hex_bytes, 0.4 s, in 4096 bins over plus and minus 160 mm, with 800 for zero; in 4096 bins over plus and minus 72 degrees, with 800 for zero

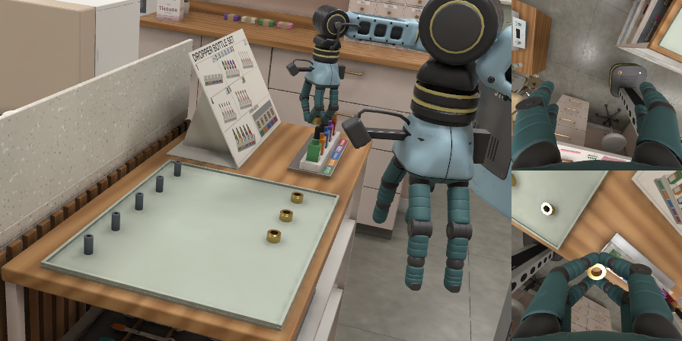R 189 439 1452, 0 100 -1, -38 1 93, 0, tips 19 -3 130, 19 9 130, -19 4 129, -19 -9 130. L 192 297 582, 0 100 0, -6 0 100, 112, tips 19 66 131, 19 -66 131, -19 -66 131, -19 66 131. Base. Camera 1459, 4 38 93, 99 -10 0

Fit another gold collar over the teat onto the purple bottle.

50BBD47F38008007DFFFF8008008008008008008008008008008008008018047FF800800800000800800800800800800800800800800800800800800800
